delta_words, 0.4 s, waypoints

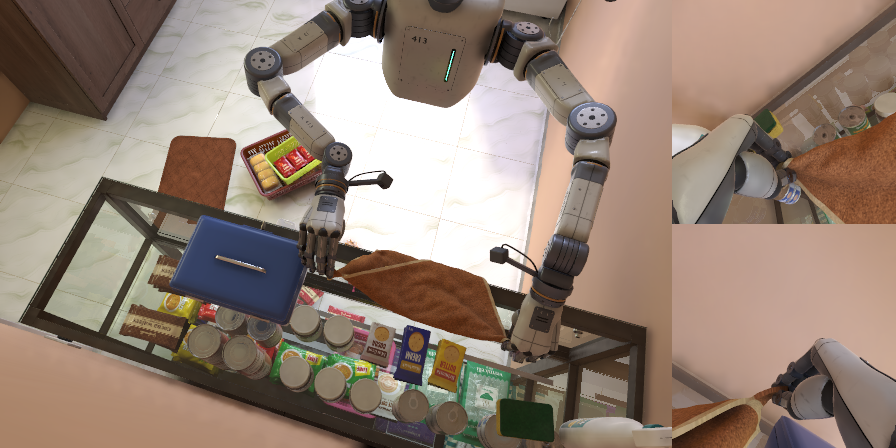R -39 840 277, -12 58 -81, -10 -82 -57, 0, tips 15 42 125, 21 52 126, 5 45 124, -13 47 121, -28 49 109. L 310 932 152, -5 99 -13, 30 14 94, 0, tips 15 -39 125, 22 -50 126, 5 -48 125, -12 -47 122, -28 -49 109. Camera 1949, -2 91 40, 100 3 0

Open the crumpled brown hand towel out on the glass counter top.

R right 6 down 8 near 10 tipaway 0 open 1t506541476i497474487m500491494r500500500l500500500 L left 6 down 2 near 12 tipnear 3 tipleft 1t506459476i496525487m500512493r500499500l500500500
